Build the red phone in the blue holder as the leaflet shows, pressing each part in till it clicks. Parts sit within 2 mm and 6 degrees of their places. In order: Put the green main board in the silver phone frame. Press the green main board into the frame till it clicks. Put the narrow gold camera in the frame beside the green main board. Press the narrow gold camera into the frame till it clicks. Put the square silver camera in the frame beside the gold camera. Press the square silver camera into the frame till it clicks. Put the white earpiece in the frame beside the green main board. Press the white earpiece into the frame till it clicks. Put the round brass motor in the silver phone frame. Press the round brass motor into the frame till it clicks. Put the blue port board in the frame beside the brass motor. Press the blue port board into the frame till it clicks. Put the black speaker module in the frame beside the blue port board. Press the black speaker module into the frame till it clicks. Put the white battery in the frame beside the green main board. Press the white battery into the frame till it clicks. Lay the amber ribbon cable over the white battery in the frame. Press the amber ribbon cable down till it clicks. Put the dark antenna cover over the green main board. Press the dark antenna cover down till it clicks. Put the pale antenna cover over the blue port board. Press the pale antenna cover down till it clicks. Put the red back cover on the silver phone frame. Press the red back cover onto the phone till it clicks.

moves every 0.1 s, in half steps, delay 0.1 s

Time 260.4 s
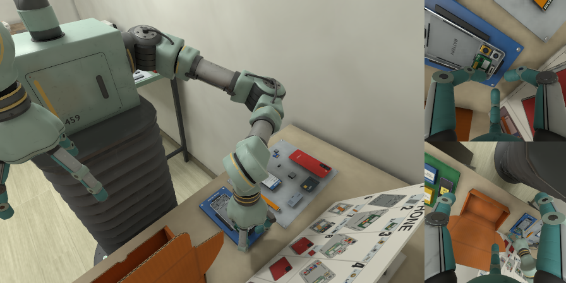C542 R433578314500600500575500566142t500418647i571541647m429541647e373489292 L519647323507599492598495520035t500526633i522487633m478488633e534588396

L497510501
L497508501
L498504499
L501500498
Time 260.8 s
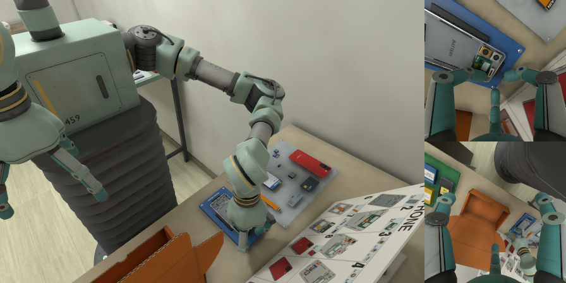C542 R433578314500600500575500566142t500418647i571541647m429541647e373489292 L519649323507599492598495520035t500526633i522487633m478488633e534589396

L501498498
L501498498
L501498498
L501498498
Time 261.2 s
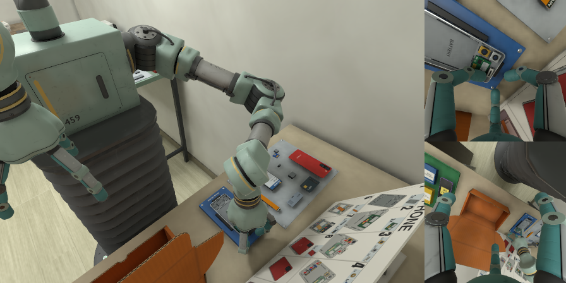C542 R433578314500600500575500566142t500418647i571541647m429541647e373489292 L519649323507599492598495520035t500526633i522487632m478488633e534589396

hold
L499492502
L496480503
L495476504
